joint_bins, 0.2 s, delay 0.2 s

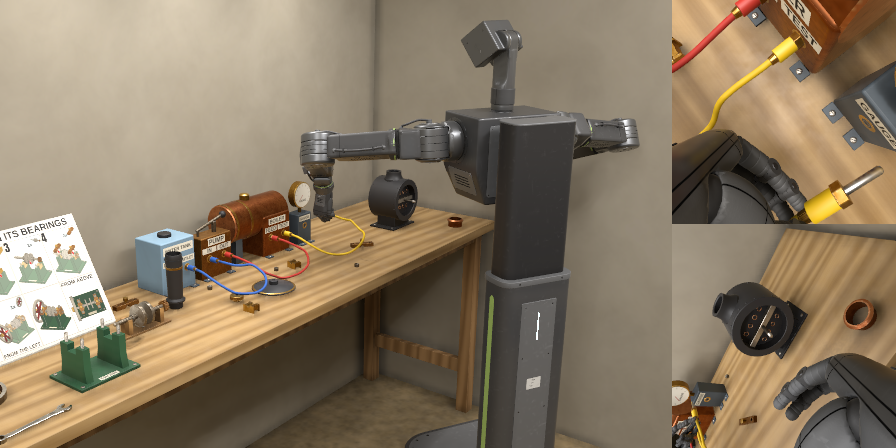R joints 48 82 -72 110 152 -32 34, 452 -220 231, -7 100 -3, 76 3 -64, 46, tips 13 10 105, 20 69 106, 6 69 105, -8 33 56, -18 33 50. L joints 82 58 -104 88 90 -52 153, 574 282 116, 49 -65 -58, 27 -53 81, 4, tips 13 -27 105, 20 -43 105, 6 -44 106, -8 -36 47, -18 -35 43. Torso joints 756. Base. Camera -1781 1326 838, 87 -40 -28, -41 -91 1

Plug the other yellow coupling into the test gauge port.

128 128 128 128 128 128 128 148 128 128 128 128 128 128 128 128 128 128 128 128 128 128 128 122 123 129 119 129 133 124 0 128 126 127 127 129 128 128 130 127 128 128 128 128 128 128 128 128 128 128
